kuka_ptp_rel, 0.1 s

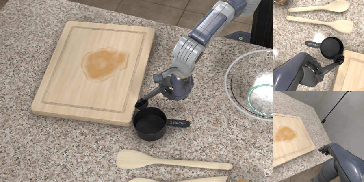R joints 6 100 -65 67 57 -97 53, 592 2 256, 0 0 -100, 100 0 0, 96, tips 15 -12 123, 21 106 124, 4 106 125, -13 107 122, -28 104 102. L joints 37 95 -72 4 87 -95 76, 626 485 114, 29 -72 -64, 15 -62 77, 8, tips 16 -36 124, 21 -60 126, 4 -58 125, -12 -86 122, -26 -86 107. Torso joints 546. Camera 905 1315 1264, -14 -59 -80, -93 36 -11

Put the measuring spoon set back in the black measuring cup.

L: PTP_REL {A1 0.17, A2 -0.18, A3 1.12, A4 -1.12, A5 0.72, A6 0.14, A7 1.56}
L: GRIP(0.0)
